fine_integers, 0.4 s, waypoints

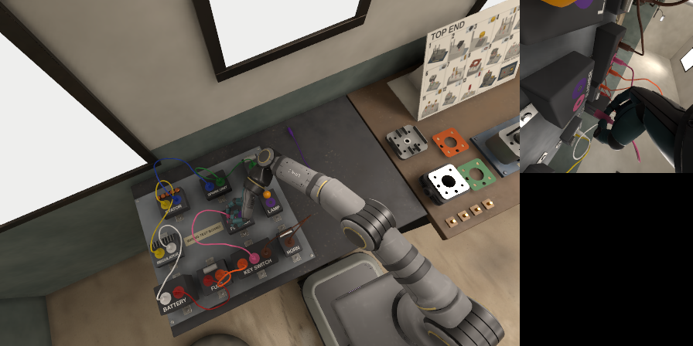R 506 362 94, 17 90 -41, -98 20 2, 2, tips 16 28 90, 16 48 92, 6 37 54. Base. Camera 287 291 901, 35 -9 -93, -41 -91 -6
50570,36166,9436,-13238,16383,8857,197,1565,2822,9006,1575,4836,9158,565,3721,5356,0,0,0

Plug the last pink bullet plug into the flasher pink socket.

50476,36030,7544,-13473,15607,9335,0,1614,3202,8866,1631,4486,8966,562,3719,5366,5,-3,0
